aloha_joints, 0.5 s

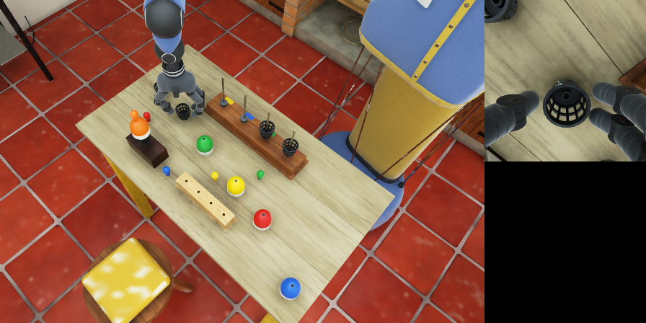R joints 106 51 -126 109 -65 2 0, 700 -367 40, 0 0 -100, -83 56 0, 54, tips 0 -39 177, 15 37 178, -15 37 178. Torso joints 735. Base. Camera 981 293 992, -30 -36 -88, -80 60 2
[1.849, 0.887, -2.201, 1.903, -1.131, 0.031, -0.006, 0.35, 0.000, -0.039, 0.177, 0.015, 0.037, 0.178, -0.015, 0.037, 0.178, 0.735, 0.000, 0.000, 0.000]

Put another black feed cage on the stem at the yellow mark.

[1.849, 0.888, -2.200, 1.903, -1.130, 0.030, -0.006, 0.25, 0.000, -0.030, 0.177, 0.015, 0.029, 0.178, -0.015, 0.029, 0.178, 0.735, 0.000, 0.000, 0.000]
